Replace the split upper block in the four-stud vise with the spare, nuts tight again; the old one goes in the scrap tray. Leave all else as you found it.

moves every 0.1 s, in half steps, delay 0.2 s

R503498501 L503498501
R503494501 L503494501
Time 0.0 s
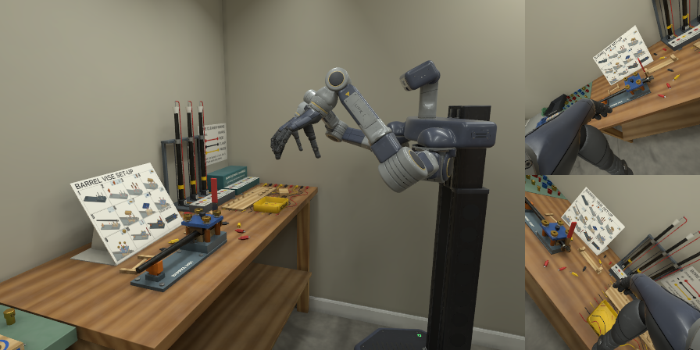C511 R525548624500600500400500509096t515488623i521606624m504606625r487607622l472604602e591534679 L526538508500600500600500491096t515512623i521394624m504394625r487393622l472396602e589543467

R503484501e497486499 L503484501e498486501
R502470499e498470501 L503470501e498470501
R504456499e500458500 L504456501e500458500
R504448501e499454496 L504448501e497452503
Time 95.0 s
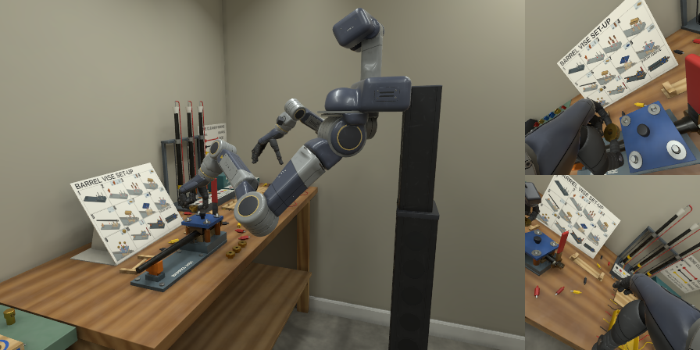C511 R504558600500600500407500537096t515488623i521606624m504606625r487607622l472604602e577534646 L440588532499600500599501483014t517473606i518434608m506455563r490459557l479460551e496569461

L589518424r500499499e588548453
L581534431e606550463
L555568455e612550484
L527600479e608542502
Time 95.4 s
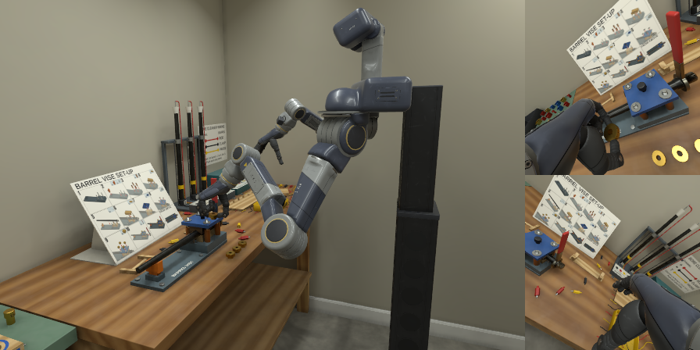C511 R504557600500600500407500537096t515488623i521606624m504606625r487607622l472604602e577534646 L461591513499600501599501483014t517473606i518434608m506455562r490458556l478459551e512579449

L509608495e588530508
L504598499e563516507
L502582499
L504566499
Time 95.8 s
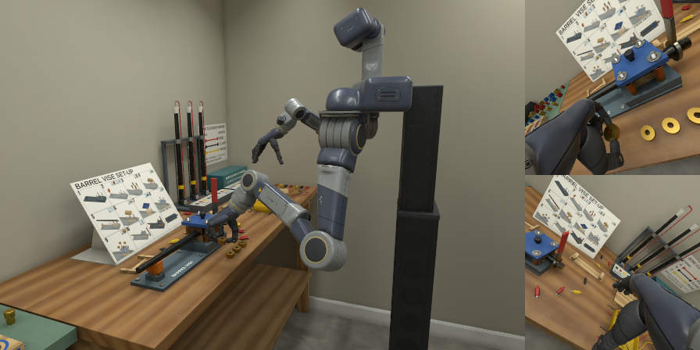C511 R504557600500600500407500537096t515488623i521606624m504606625r487607622l472604602e577534646 L466611509500600500599500483014t517473606i518434608m506455562r490457556l478459551e536589447

L504546499500500500500
L501530497
L502516499
hold
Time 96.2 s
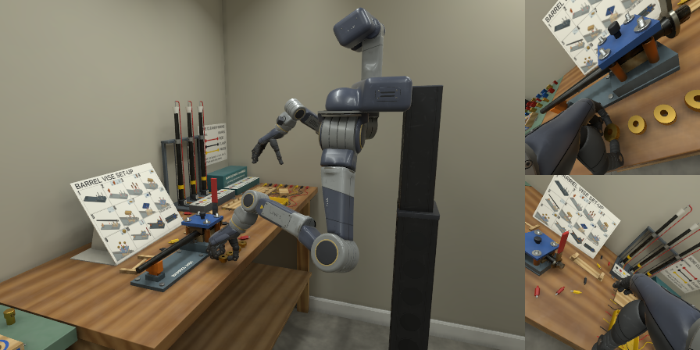C511 R504557600500600500407500537096t515488623i521606624m504606625r487607622l472604602e577534646 L466625509500600500599500483014t517473606i518434608m506455562r490457556l478459551e543590446

hold
L501498497t501493497i501509496
Lt500497499i500503499
L502496499t500501500i500499500
L502494499t499502500i500498500
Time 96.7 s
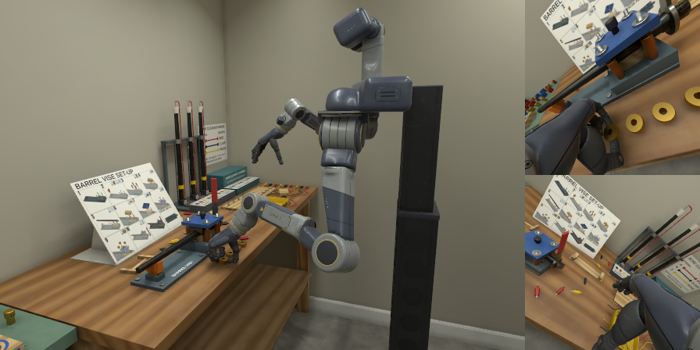C511 R504557600500600500407500537096t515488623i521606624m504606625r487607622l472604602e577534646 L466626509500600500599500483014t517473606i517434608m506455562r490457556l478459551e543590446

L502492499t499504500i500498500
L502484499t499505500i500497500
L501458497t499506500i499494500m500501505r500500503l500500503
L501430497t500503500i499496499m500502507r500501503l500501503
